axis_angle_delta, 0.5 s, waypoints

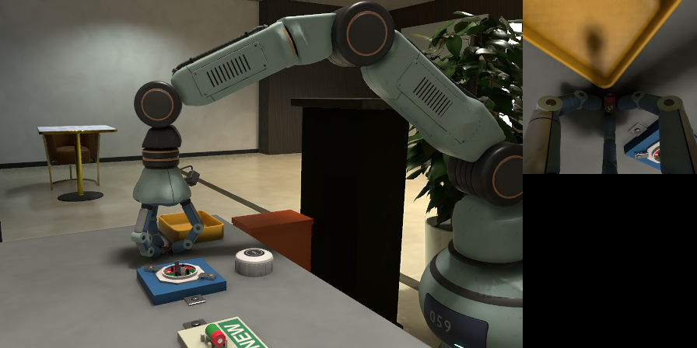R 556 -178 5, 0 0 -100, -12 99 0, 27, tips 0 -21 133, 18 10 132, -19 10 133. Camera 743 546 270, -45 -87 -17, -89 46 0

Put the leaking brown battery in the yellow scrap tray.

position: 0.0 0.0 -0.1; gripper: 1.2; thumb: 0.0 0.6 0.0; index: -0.5 -0.2 0.0; middle: 0.6 -0.3 0.0
